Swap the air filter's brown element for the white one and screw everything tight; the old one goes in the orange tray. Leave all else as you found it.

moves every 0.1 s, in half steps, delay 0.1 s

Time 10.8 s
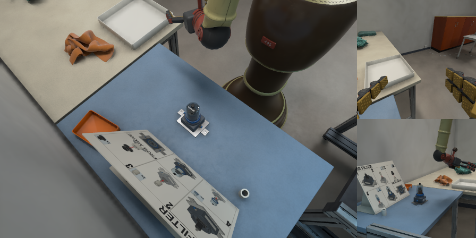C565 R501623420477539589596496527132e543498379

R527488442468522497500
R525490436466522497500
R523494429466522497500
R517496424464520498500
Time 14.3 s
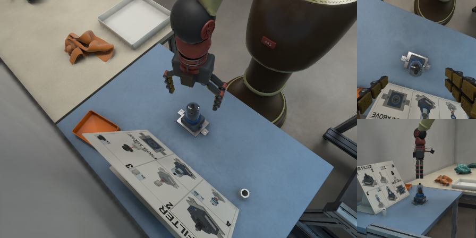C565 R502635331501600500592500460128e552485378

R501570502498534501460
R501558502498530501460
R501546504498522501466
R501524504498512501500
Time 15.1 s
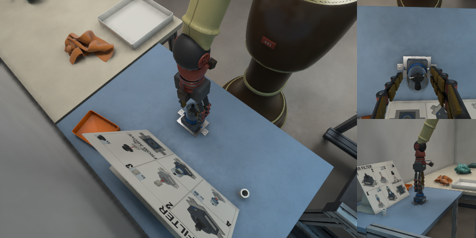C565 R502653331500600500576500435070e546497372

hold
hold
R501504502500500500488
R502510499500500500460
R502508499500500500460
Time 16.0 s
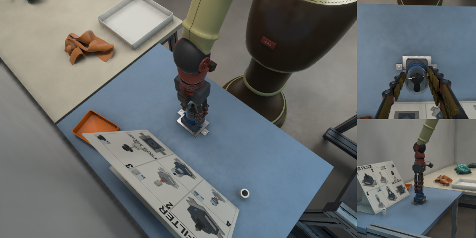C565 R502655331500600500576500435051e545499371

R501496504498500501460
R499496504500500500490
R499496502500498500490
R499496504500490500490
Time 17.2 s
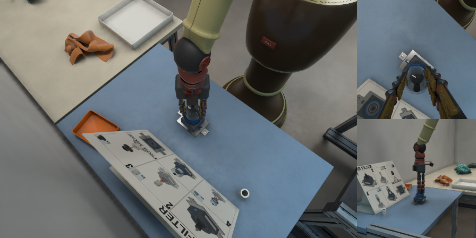C565 R502655331500600500600500505046e545498372

R501496504500398500500
R501496504500400500500
R499496504500400500500
R499496504500398500500
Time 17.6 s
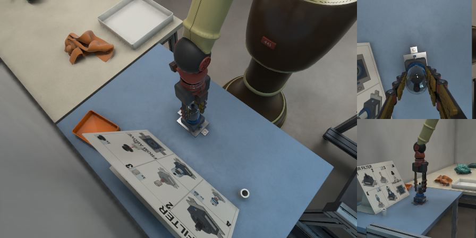C565 R502655331500600500571500571046e546498372

R499496504500398500500
R499496504500400500500
R499496504500400500500
R499496504500398500500
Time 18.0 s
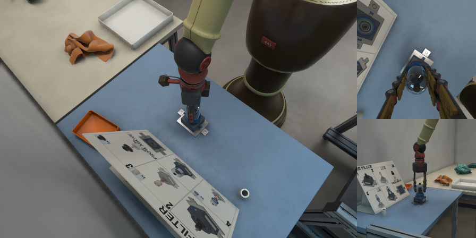C565 R502655331500600500505500600046e546499372

R499496504500406500500
R500496506500440500500
R500496506500476500500
hold
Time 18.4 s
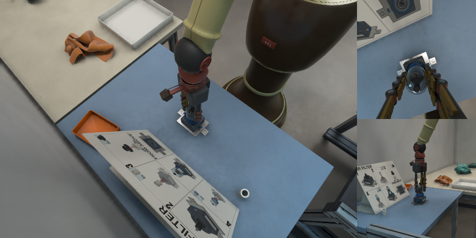C565 R502655331499600500453500588046e546498372

hold
R501496504
hold
hold
hold
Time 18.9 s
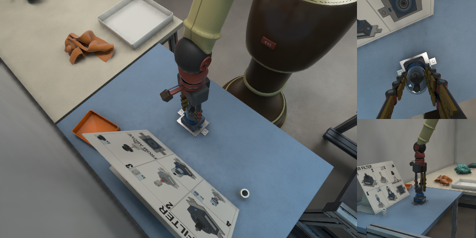C565 R502655331499600500452499588046e546498372

R501496502
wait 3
R501496504500500500510
R499496504500502500509
hold
R499496504500504500500
R499496504500510500500
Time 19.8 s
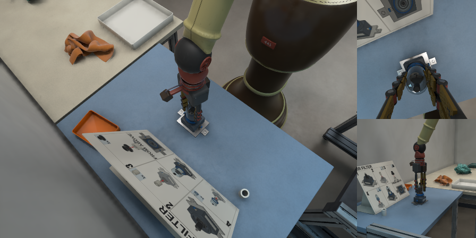C565 R502655331499600500453499588046e546498372

R499496504500548500500
R501498502500588500500
R501498502500608500500
R501498502500612500500
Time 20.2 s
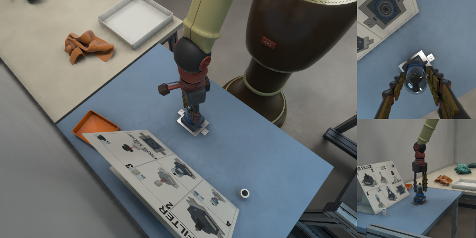C565 R501655331500600500485499599055e546499372

R501496502500612500500
R501496502500612500500
R501496502500612500500
R501496502500614500500
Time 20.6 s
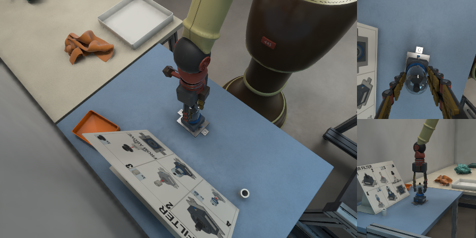C565 R502655331500600500562500579055e546499372

R499496502500614500500
R499498502500612500500
R501498504500612500500
R501498504500612500500
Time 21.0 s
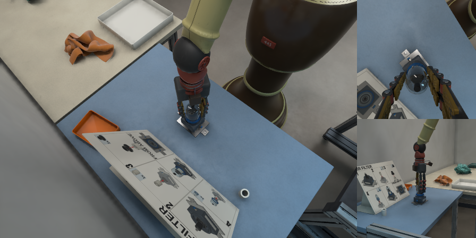C565 R501655331500600500600500508055e546499372

R501496502500612500500
R501496502500612500500
R501496502500612500500
R501498504500612500500
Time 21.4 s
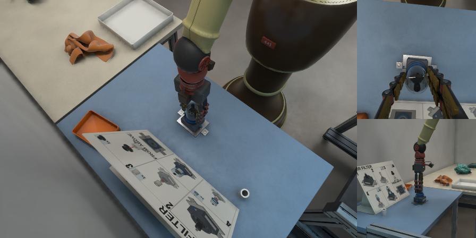C565 R501655331500600500574500433055e546499372

R501498504500612500500
R501496502500614500500
R501496502500614500500
R501496502500612500500
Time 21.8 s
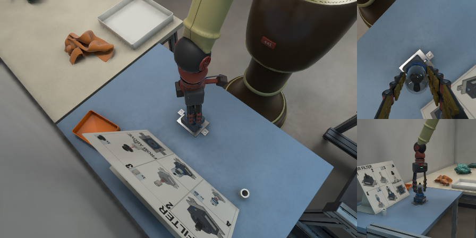C565 R501655331500600500501500400055e546499372

R501498504499612498500
R501496502500612500500
R501498504500612500500
R501496502500612500500
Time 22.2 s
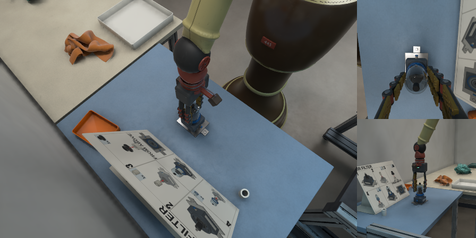C565 R501655331500600500427500431055e546499372

R501496502500612500500
R501496502500612500460
R501498504500612500460
R501498502500606500460
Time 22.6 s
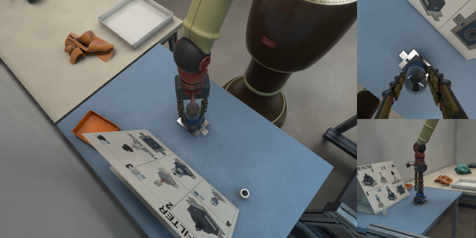C565 R501655331500600500400500506055e546499372

R501496502500566500500
R501496502500516500460
R499496502500456500490
R499496502498412501490
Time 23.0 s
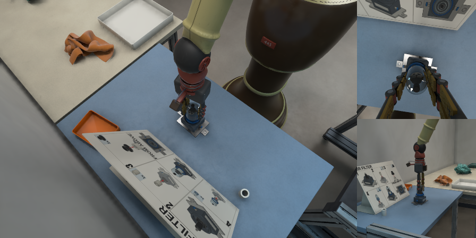C565 R502655331500600500414500552046e546499372

R499496502498390501490
R499496502498386501500
R499496502498386501500
R499496502498386501500
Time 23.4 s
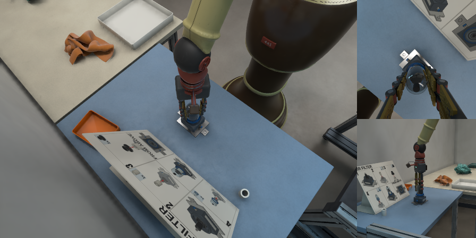C565 R502655331500600500401500483046e546499372

R499496502498386501500
R499496502500386500500
R499496502498386501500
R499496502498388501500
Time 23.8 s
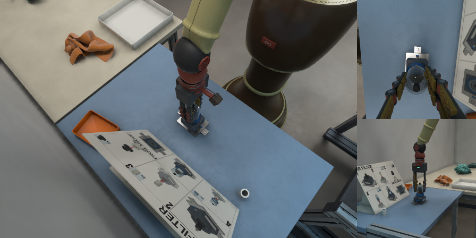C565 R502655331500600500446500416046e546499372

R499496502498388501500
R501496502498386501500
R501496502498386501500
R501496502498386501500
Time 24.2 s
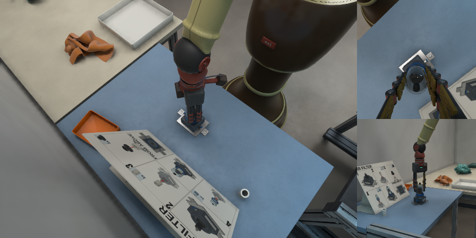C565 R502655331500600501525501403046e546499372

R499496502498386501500
R499496502499388498500
R499496502499388498500
R499496502499386498500
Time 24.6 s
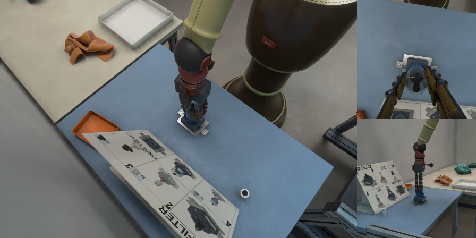C565 R502655331500600501588501453046e546499372

R499496502498386499500
R499496502499386498500
R499496502500388500500
R499496502500388500500
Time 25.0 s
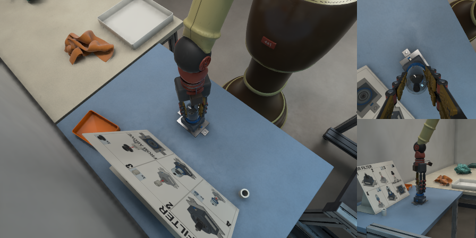C565 R502655331500600500594500533046e546499372

R499496502500386500500
R499496502500386500500
R499496502500386500500
R499496502500386500500
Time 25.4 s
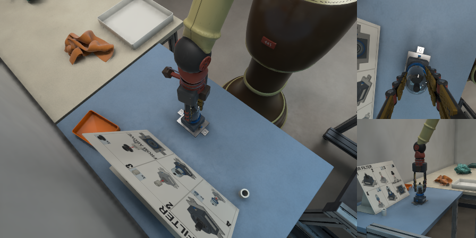C565 R502654331500600500540500592046e546499372

R499496502500386500500
R499496502500394500500
R499496502500434500500
R499496502498474501500
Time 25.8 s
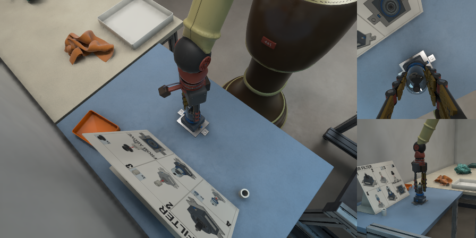C565 R502654331500600500461500592046e546499372

hold
hold
R499496502500502500510
R499496502500504500509
